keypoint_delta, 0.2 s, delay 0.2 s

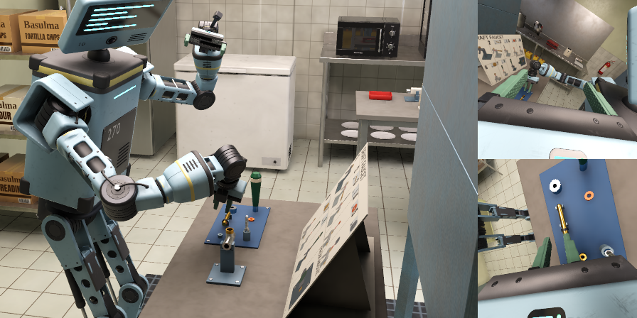R -46 737 1588, -12 87 47, 95 24 -20, 25. L -112 317 1932, -1 12 -99, -97 -25 -2, 110. Base. Camera 823, 0 35 94, 100 -1 0

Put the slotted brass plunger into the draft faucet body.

R505515503501503498501502497 L500500500
